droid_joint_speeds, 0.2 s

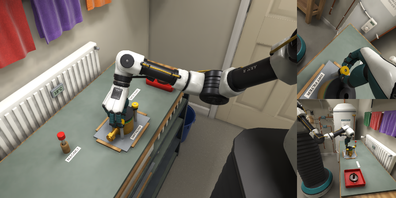R joints 21 31 87 66 -96 -66, 463 -323 129, 0 0 -100, 30 95 0, 19, tips 15 30 124, 24 63 125, 6 65 125, -10 43 56, -22 42 51. Torso joints 447. Base. Camera 336 234 756, 3 -74 -67, -100 -6 2

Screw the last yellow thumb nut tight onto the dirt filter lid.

[-0.70, 0.06, 0.86, -0.83, 1.05, 2.07, 0.96, 0.000, 0.000, 0.000, 0.000, 0.000, 0.000, 0.000, 0.000, 0.000, 0.000, 0.000, 0.000, 0.000, 0.000, 0.000, 0.000, 0.000, 0.000, 0.00]
